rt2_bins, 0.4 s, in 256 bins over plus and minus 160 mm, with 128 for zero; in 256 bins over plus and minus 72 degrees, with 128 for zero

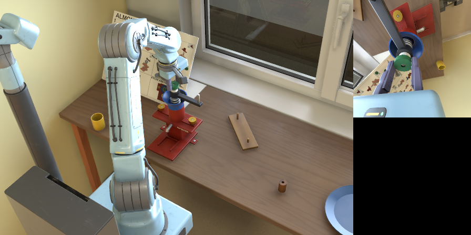R 498 191 261, 0 0 -100, -99 14 0, 35. Camera -475 -620 1295, 56 46 -68, 58 -81 -7

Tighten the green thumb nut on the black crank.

0 135 137 127 128 128 41 166
